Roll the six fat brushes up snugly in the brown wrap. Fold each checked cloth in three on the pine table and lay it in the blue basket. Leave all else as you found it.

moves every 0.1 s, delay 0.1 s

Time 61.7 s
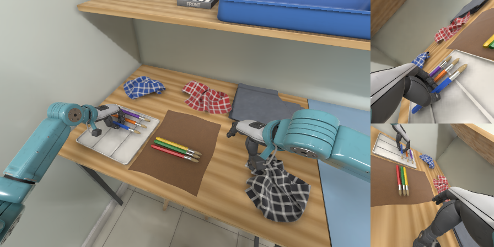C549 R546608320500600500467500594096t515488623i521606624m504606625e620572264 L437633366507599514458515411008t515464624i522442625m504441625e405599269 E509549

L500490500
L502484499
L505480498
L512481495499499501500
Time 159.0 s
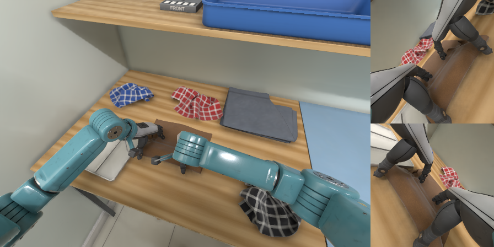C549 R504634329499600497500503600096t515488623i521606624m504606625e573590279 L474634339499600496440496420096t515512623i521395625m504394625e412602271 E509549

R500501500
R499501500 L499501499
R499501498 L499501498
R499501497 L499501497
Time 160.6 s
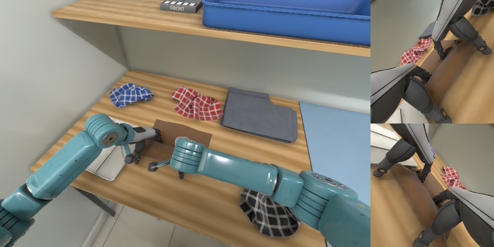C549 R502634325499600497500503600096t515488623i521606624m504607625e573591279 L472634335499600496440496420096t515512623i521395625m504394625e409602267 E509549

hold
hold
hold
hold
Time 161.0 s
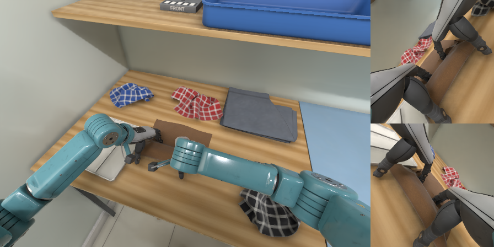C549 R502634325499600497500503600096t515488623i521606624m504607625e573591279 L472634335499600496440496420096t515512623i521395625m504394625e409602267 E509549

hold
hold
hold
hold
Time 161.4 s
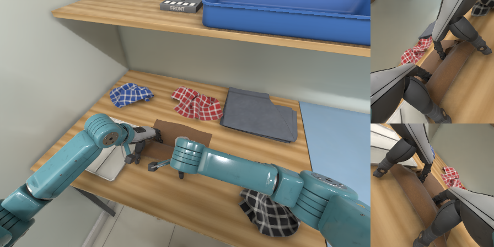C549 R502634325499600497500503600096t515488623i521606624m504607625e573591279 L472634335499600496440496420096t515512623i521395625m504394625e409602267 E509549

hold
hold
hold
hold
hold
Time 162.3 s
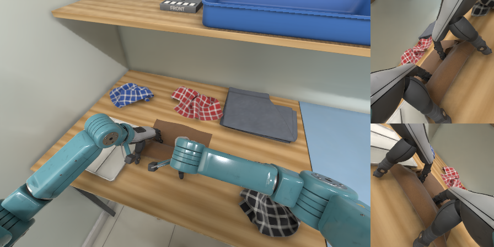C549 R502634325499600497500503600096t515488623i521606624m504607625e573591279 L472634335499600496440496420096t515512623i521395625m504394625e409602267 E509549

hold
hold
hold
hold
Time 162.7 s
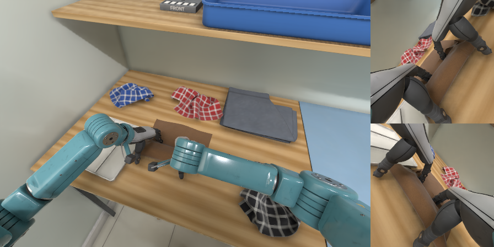C549 R502634325499600497500503600096t515488623i521606624m504607625e573591279 L472634335499600496440496420096t515512623i521395625m504394625e409602267 E509549

hold
hold
hold
hold
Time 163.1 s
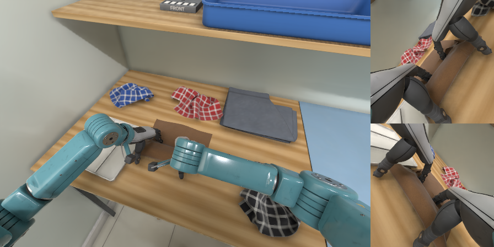C549 R502634325499600497500503600096t515488623i521606624m504607625e573591279 L472634335499600496440496420096t515512623i521395625m504394625e409602267 E509549

hold
hold
hold
hold
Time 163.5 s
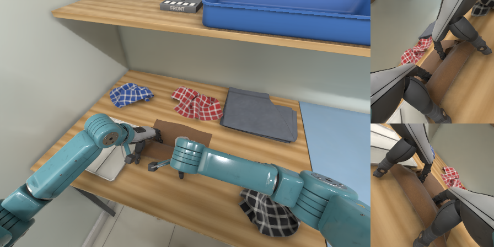C549 R502634325499600497500503600096t515488623i521606624m504607625e573591279 L472634335499600496440496420096t515512623i521395625m504394625e409602267 E509549

hold
hold
hold
hold
hold
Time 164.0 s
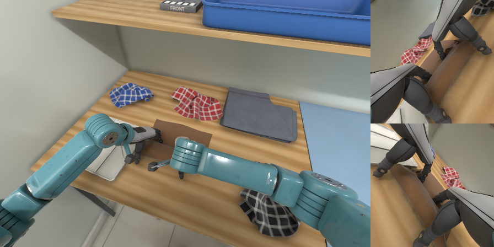C549 R502634325499600497500503600096t515488623i521606624m504607625e573591279 L472634335499600496440496420096t515512623i521395625m504394625e409602267 E509549

hold
hold
hold
hold
hold
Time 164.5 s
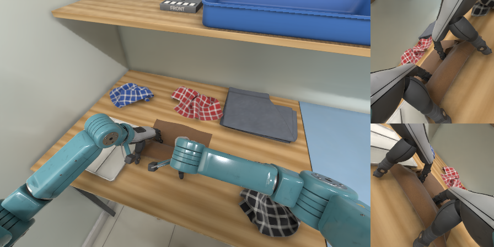C549 R502634325499600497500503600096t515488623i521606624m504607625e573591279 L472634335499600496440496420096t515512623i521395625m504394625e409602267 E509549

hold
hold
hold
hold
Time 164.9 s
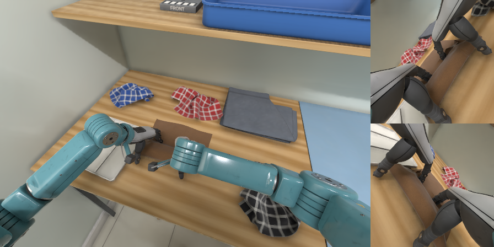C549 R502634325499600497500503600096t515488623i521606624m504607625e573591279 L472634335499600496440496420096t515512623i521395625m504394625e409602267 E509549

hold
R500500499t500503501i500497501m500496500 L500500499t500497501i500502501m501503500
Rt500504501m500498500 Lt500495502i500503501
R499500498t500501500i500499500m500498500 L499500498i500504501m500505500
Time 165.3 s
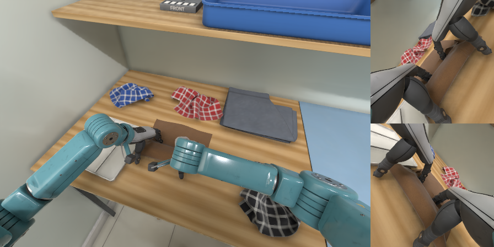C549 R502634325499600497500503600096t515490624i521603625m504604625e573591279 L472634335499600496440496420096t515510624i521397625m504396625e409602267 E509549

Rt500504500i500496500m500495500 Lt500493502i500502501m499500500
R499500498t500505501i500497501m500497500 L500500498t500498500m500501500
Ri500497500 Li500501500
R500500499i500499500m500499500 L500501499t500497501i500504501m500503500
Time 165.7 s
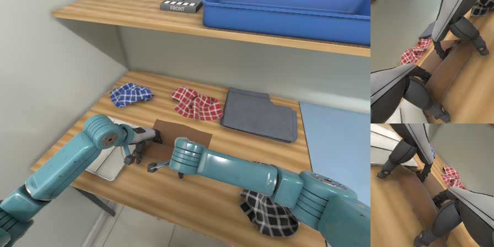C549 R502634324499600497499503600091t515495625i521600626m504601625e573591279 L472634334499600496441496420092t515505625i521399626m504398625e409602266 E509549

R500500498t500505501i500497501m500498501 L499500499t500498500i500504500m500504500
Rt500501500i500498500m500497500 L499500498t500497500m500505500
R499500499t500502499i500496500m500495500 Li500502499m500505500
R499500499t500501499 L500500499t500498499i500503499m500505500
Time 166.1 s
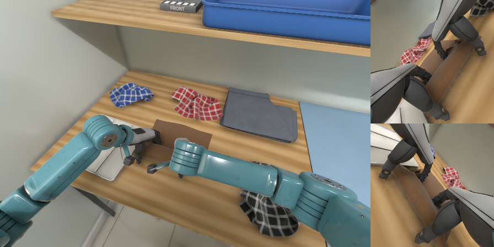C549 R502634324499600497499503600085t515498625i521597626m504599625e573591278 L472634333499600496440496420085t515502625i521403626m504402625e408602266 E509549

R499500498t500503499i500497499m500495500 L500500499t500499500i500501500m500501500
Rt500503500i500496500m500495500 L500500498t500494501i500504501m500502500
R500500498t500505500i500498500m500498500 Lt500497500i500505500m500504500
Rt500503500i500498500m500498500 L499500499i500504500
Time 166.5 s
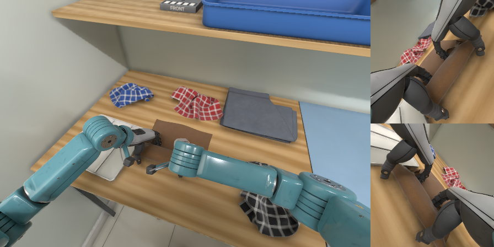C549 R501634323499600497500503600077t515501624i521593625m504593625e572592278 L472634333499600496440496420078t515499625i521406626m504406625e408602266 E509549

R500500499t500503500i500498500 L499500499t500499499i500503500m500505500
R499500499t500506500i500495500m500497500 L500500498t500497500i500503500m500503500
R499500498t500503500m500495500 L500500498t500498500i500502500m500501500
R499500498t500501500i500499500m500499500 Lt500494500i500505500m500502500
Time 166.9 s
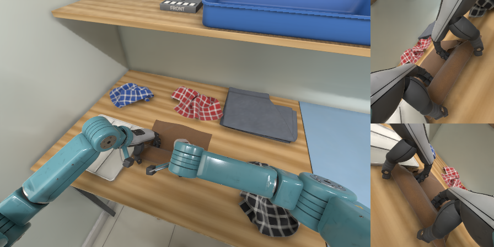C549 R501634322499600497500503600068t515507624i521589625m504590625e572592278 L472634332499600496440496420070t515496625i521411626m504411625e408602265 E509549

Rt500504500i500497500m500498500 L499500499t500496500i500503500m500504500
R499500499t500502500i500498500m500498500 L499500498t499500500i500499500m500501500
R499500498i500499500m500499500 Lt500497500i500502500m500502500
Rt500506500i500496500m500497500 L500500499t500499500i500502500m500502500
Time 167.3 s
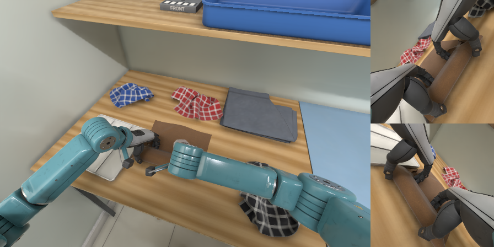C549 R501634322499600497500503600064t515509624i521587625m504588625e572592278 L472634331499600496440496420066t515493625i521412626m504413625e408602265 E509549

R500500499t500501500m500495500 L500500499t500497500i500504500m500503500
R500500499t500503500i500498500m500498500 Li500501500m500501500
Rt500507500i500495500m500498500 Lt500494500i500504500m500502500
Rt500509500i500494500m500498500 Lt500500499i500501500m500501500
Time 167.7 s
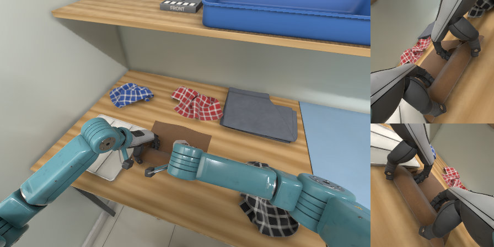C549 R501634321499600497499503600059t515512624i521586625m504585625e572592278 L471634331499600496440496420060t515490625i521415626m504416625e407602264 E509549

Lt500496500i500503500m500502500
R500500500 Lt500493500i500506500m500504500
Rt500505499
Rt500503500i500495500 Lt500495500i500505500
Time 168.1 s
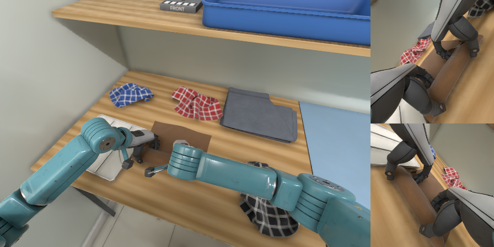C549 R501634321498600497500503600055t516514625i521585625m504584625e572592278 L471634331499600496441496420056t516488625i521416626m504419626e407602265 E509549

Ri500496500 Lt500496500
Rt499502500 Lt500497500i500504500
Rt499502500i500497500 Lt500498500
Rt499504499i500495500m500499500 Li500503500
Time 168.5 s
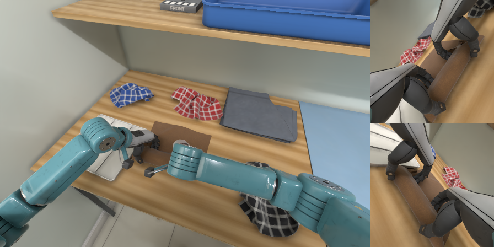C549 R501634321499600497500503600056t516513625i521585625m504583625e572592278 L471634331499600496441496420056t516489625i521416626m504420626e407602265 E509549

Rt500505499 L500500499t499500500i500499500m500499500
R500500499t500509499i500492500m500498500 L499500498t499497500i500502500m500501500
R500500498t500513498i500489499m500496499 Lt500492499i500505499m500503499
L499500499t500487498i500509499m500505499
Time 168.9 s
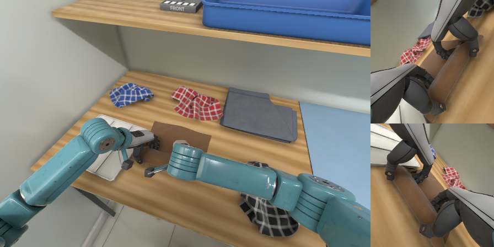C549 R501634321498600497500503600053t516515624i521584625m504582625e572592278 L471634331499600496441496420055t516488625i521416625m504420625e407602264 E509549

R500501499t500513498i500489499m500496499 Lt500486498i500510499m500505499
R499501499i500489500 L499501499t500486498m500505499
Rm500497500 L499501498m500506499
R499501499 Li500510500
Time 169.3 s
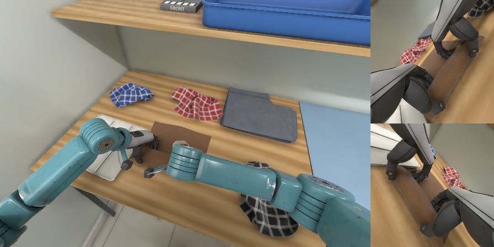C549 R500634321499600497500503600051t516516624i521584626m504581625e572592278 L471633330499600496441497420052t517486624i521417625m504422625e407602264 E509549

R500501498i500488499 L500501498
L500502498t499492500i500507500m500504500
L499502499500500501500t499494500m500503500
hold
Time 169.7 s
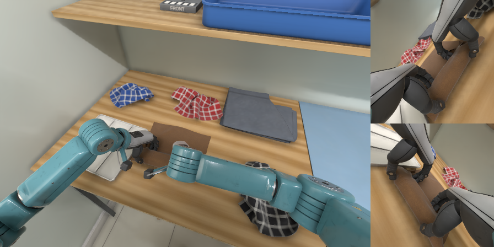C549 R500634320498600497500503600051t517516624i521584626m504581625e572592278 L471633330499600496441497419050t517485624i521418625m504423625e407602264 E509549

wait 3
R500501500i500490500
R500501501498499500500t499508499i500491499 L500504500498500500500t499496500i500505500m500501500
R500501502496499500500t499502500i500494500m500499500 L500504501497500501500t498499500i500503500m500499500
R500500502495499501500t499498500i500496499 L499503501495501502500t498501500i500502500m500497500
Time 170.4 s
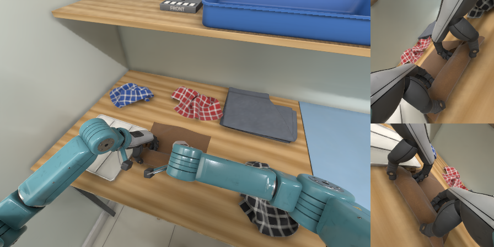C549 R500634321498600493499507600052t516515624i521583625m504580625e572592278 L471633330498600494441494419051t517486625i521418625m504422625e407602265 E509549

R500499501494499502500t499501500i500499500 L499503501493501502500i500503500
R501499501493500502500t498500500i500496500 L500502501492500503500m500498500
R501499502492500503500t499504500i500497500m500499500 L501500501492500503500t499498500i500501500m500501500
R501499503492500503500t499508500i500495500m500498500 L501499501493500503500t499493500i500503500m500502500
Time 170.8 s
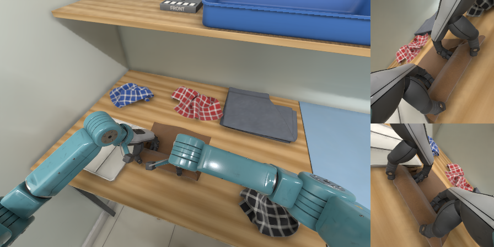C549 R500633321495599484499516599052t516514624i521582625m504580625e572591278 L471633330495599484441484421053t516487625i521418625m504421625e410601270 E509549

R500499502493500502500t500509500i500495500m500498500 L500499502493500502500t500491499i500505499m500503499
R500498502493500502500t500508499i500495500m500498500 L500500502492500502500t500491499i500506500
R500499502493500502500i500495500m500498500 L501499502492501502500i500506500m500503500
R501499503493500502500t499502500m500499500 L501499502493500503500
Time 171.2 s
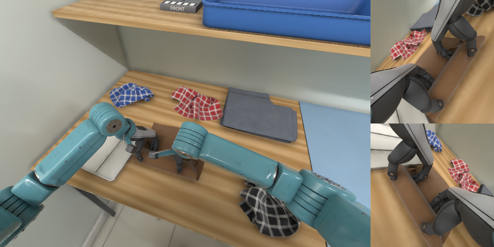C549 R501633321492596474498526597043t516520624i522580625m504577625e571590279 L471633331492596474442474423044t516481624i521420625m504424624e413600275 E509549

R501498502493500503500t499497500i499498500m500501500 L501499502493500503500t500497500i500504500
R501498502493500503500t499495500 L501499503493500502500t499500500i500502500m500499500
R501499503493500502500 L501499503493500502500t499503500m500498500
R500499503494500502500 L501499503494500502500t499505500m500497500
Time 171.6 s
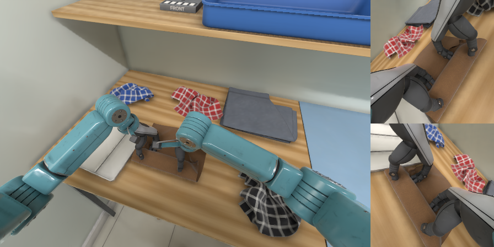C549 R501632322489593464497536593046t515517624i521578625m504578625e570589280 L471632331489593464443464426042t515480624i521423625m504424625e416599280 E509549

R501499503494500502500i500499500m500499500 L501499502494500502500
R501499503494500502500 L501499503495500502500m500498501
R501499503495500502500e500495504 L501499503495500502500
R501499503496500501500 L501499503495500501500
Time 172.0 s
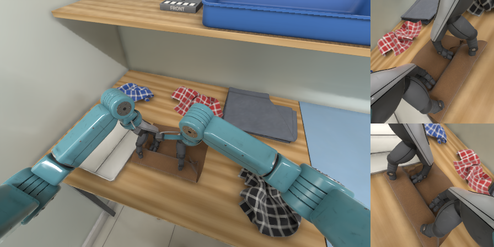C549 R501631323486588456496544590046t515516624i521577625m504577625e570588282 L472631332486588455444456430046t515484624i521423625m504423625e419597284 E509549

R501499503496500501500 L501499503496500501500
R501499503497500501500 L501499504497500501500
R501499503498500501500i500501500m500501500 L501499504498500501500i500499500m500498500
R501499504498500501500 L501499504
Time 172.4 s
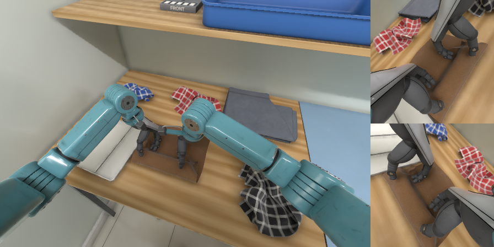C549 R502631324485586452495548587046t515516624i521577625m504577625e569587283 L472631334485586452445452432047t515484624i521422625m504422626e422596287 E509549

R501499504 L501500503499500500500m500499500
R501499504 L501500503
R501499503 L501499503
R501499502 L501499503
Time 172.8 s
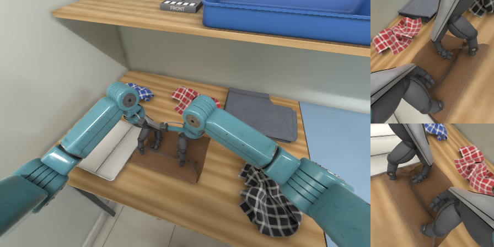C549 R502630325484586451495549587047t515516624i521578625m504578625e569586283 L472631335485586451445452432047t515484624i521422625m504422625e423595288 E509549

R501500502
hold
R500500500
L500500500
hold
